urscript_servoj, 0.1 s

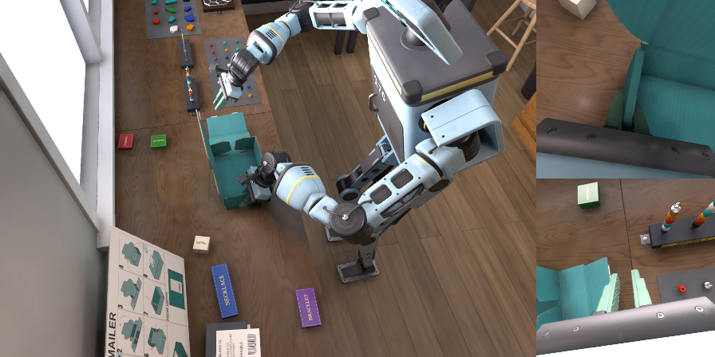R joints 68 51 -64 97 45 -62 43, 583 -307 84, 53 4 -85, 6 -100 0, 20. L joints 77 22 -86 88 30 -74 77, 559 89 26, 51 4 -86, 6 -100 -1, 10. Torso joints 470. Base. Camera 662 831 1252, -14 -55 -82, -98 20 3
servoj([1.1899, 0.8910, -1.1119, 1.6903, 0.7768, -1.0782, 0.7523]) # right
rq_move(209) # right
servoj([1.3353, 0.3841, -1.4947, 1.5434, 0.5242, -1.2861, 1.3505]) # left
rq_move(232) # left
set_torso([0.470])
set_base([0.000, 0.000, 0.0000])

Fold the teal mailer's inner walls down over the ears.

servoj([1.1790, 0.8722, -1.1526, 1.6438, 0.7385, -1.0204, 0.7870]) # right
servoj([1.3311, 0.3776, -1.5067, 1.5342, 0.4888, -1.2866, 1.3668]) # left
rq_move(235) # left
set_torso([0.468])
set_base([0.000, 0.000, -0.0001])
